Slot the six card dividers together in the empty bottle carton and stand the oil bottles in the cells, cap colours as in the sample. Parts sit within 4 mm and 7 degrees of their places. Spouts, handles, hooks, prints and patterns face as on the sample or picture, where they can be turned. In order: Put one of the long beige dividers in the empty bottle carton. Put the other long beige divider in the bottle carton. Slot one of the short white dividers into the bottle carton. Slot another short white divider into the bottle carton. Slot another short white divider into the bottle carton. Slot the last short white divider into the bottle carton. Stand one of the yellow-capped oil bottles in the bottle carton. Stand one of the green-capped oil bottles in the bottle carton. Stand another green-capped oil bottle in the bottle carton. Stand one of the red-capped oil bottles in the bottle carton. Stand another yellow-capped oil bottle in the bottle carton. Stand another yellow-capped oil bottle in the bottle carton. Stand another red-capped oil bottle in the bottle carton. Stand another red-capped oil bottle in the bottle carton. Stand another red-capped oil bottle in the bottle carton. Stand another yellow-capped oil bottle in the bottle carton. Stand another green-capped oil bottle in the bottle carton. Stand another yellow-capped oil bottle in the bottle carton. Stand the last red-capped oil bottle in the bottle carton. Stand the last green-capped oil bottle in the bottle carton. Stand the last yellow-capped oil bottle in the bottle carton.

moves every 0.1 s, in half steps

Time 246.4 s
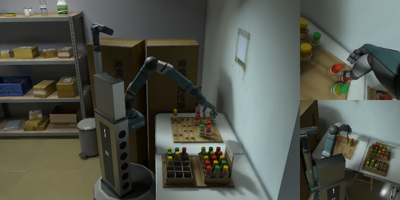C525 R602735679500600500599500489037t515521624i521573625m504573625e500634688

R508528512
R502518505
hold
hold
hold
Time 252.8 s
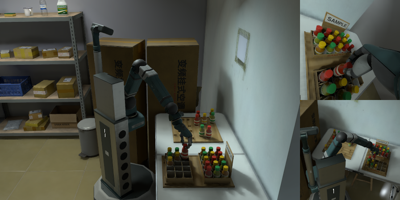C525 R547730584500600500563500422019t515530624i521564625m504564625e479631663

R502508501
R501512503
R499518502499500497500
R500526500
R500534500
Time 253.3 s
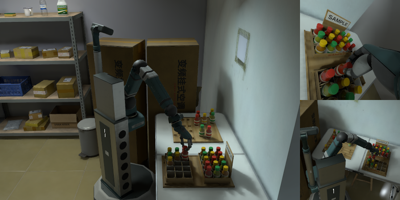C525 R548735585501600499563498422019t515530624i521564625m504564625e481632661

R500542500500500500500
R500544500
R500534500
R500522500
R500510500
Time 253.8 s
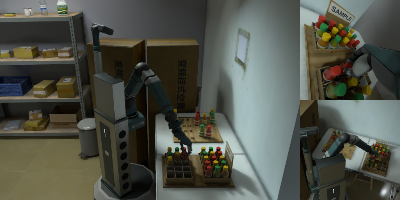C525 R548744585501600499563498422019t515530624i521564625m504564625e484635657

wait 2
Rt500505499i500497499m500498499
Rt500499500i500499500m500499500
Rt500498500i500502500m500502500
Rt500496500i500504500m500504500
Rt500493500i500509500m500509500
Rt500493500i500508500m500508500
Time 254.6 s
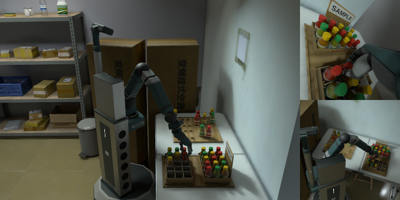C525 R548745585501600499563498422031t515524624i521570625m504570625e484635657

Ri500505500
hold
R500492500
R500480500
R500464504
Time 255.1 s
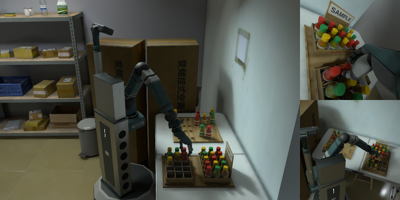C525 R548742585501600499563498422037t515521624i521573625m504573625e483634658

R503450512500498500500
R510444531500494500500
R519448555500490500500
R526460578500486500500
R529472595502482501500
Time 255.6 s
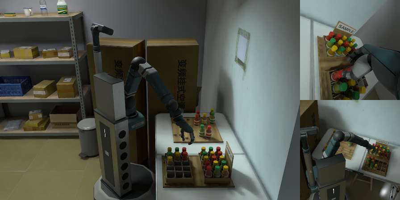C525 R551730596502600499568498427037t515521624i521573625m504573625e478628669

R533482601502480501500
R536490604500478500500
R537496607500476500500
R539498608502476501500
R539500608502476501500
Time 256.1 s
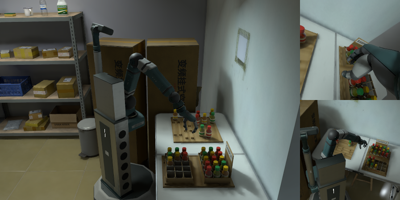C525 R560727627501600499583499445037t515521624i521573625m504573625e474625680

R538502610502476501500
R538500610502476501500
R538500610502474501500
R537500611500474500500
R537500611503474499500
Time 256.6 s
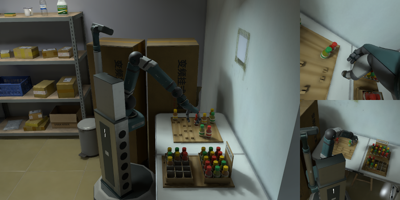C525 R569727655501600499594499466037t515521624i521573625m504573625e473624686

R537502611503474499500
R537502611502474501500
R537502611502474501500
R537502611501474498500
R537504611501476498500
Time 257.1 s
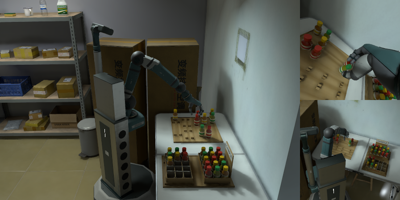C525 R578727683501600499600499490037t515521624i521573625m504573625e476624690

R536508613502476501500
R534516608502478501500
R530524597500480500500
R525532580500484500500
R518540557501490498500
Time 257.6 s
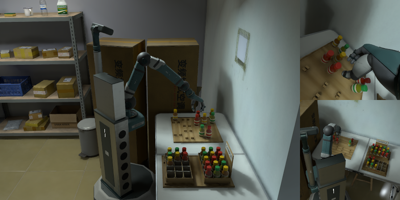C525 R586733707500600500600500509037t515521624i521573625m504573625e486627695

R509540533501494498500
R502530514
R499518506
hold
hold
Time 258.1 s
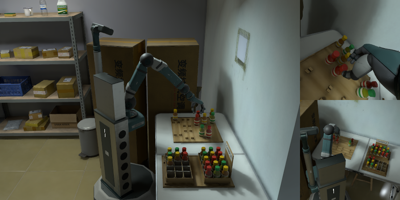C525 R586739710500600500599500511037t515521624i521573625m504573625e491629697

R500500500
hold
R500504500
R500512500
R502518501
R502524501
R500522500
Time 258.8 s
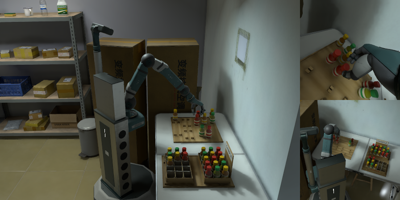C525 R587743710500600500599500511037t515521624i521573625m504573625e493631697

R500516500
R500510500
hold
hold
hold
Rt500504500i500495500m500495500
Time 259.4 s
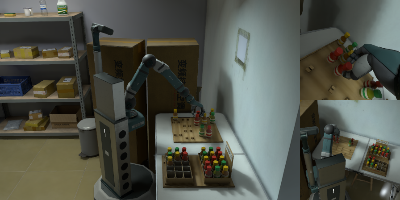C525 R587745710500600500599500511037t515521624i521573625m504573625e495632697

hold
Rt500504500
Rt500503500i500495500m500495500
Rt500503500i500495500m500495500
Ri500495500
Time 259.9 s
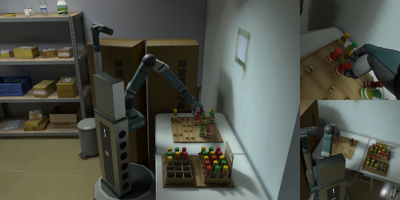C525 R587745710500600500599500511024t515526624i521565625m504565625e495632697

Rt500503500i500495500m500495500
Rt500503500i500495500m500495500
Rt500499500i500501500
Rt500501500i500498499m501500500
Rt501505499i500496499m500500499
